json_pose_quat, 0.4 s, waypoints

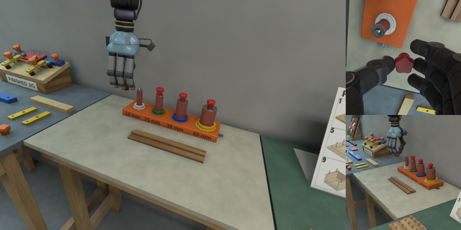R 663 -160 153, 0 0 -100, -100 1 0, 26, tips 0 -24 175, 30 18 177, 0 25 179, -30 19 177. Camera 49 -370 384, 87 2 -49, 9 -99 12
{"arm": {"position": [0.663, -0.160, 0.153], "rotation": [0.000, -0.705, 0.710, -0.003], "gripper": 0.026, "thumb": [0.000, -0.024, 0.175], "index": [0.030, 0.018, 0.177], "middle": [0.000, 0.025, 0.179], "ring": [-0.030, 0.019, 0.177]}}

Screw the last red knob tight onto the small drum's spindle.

{"arm": {"position": [0.706, -0.201, 0.165], "rotation": [-0.005, -0.735, 0.678, -0.003], "gripper": 0.011, "thumb": [0.000, -0.019, 0.174], "index": [0.030, 0.019, 0.177], "middle": [0.000, 0.016, 0.176]}}
